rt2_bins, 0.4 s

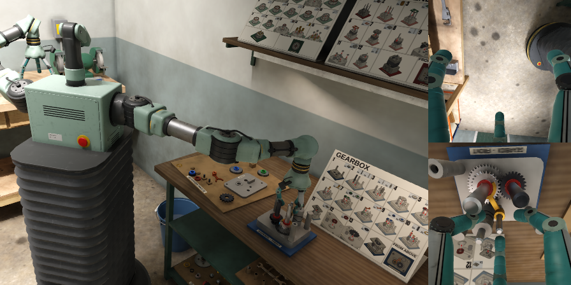R 5 -813 114, 0 0 -100, 94 34 0, 49, tips 0 -32 147, 28 16 147, -28 17 147. L 460 449 321, 0 0 -100, 0 -100 0, 142, tips 0 82 147, 71 -41 147, -71 -41 147. Base. Camera -1051 -624 842, 89 10 -44, 15 -98 9

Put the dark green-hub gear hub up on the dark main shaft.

0 144 137 171 128 128 128 162 128 128 128 128 128 128 128 128 128 128 128 128 128 128 128 0 128 128 128 128 128 128 128 128 128 128 128 128
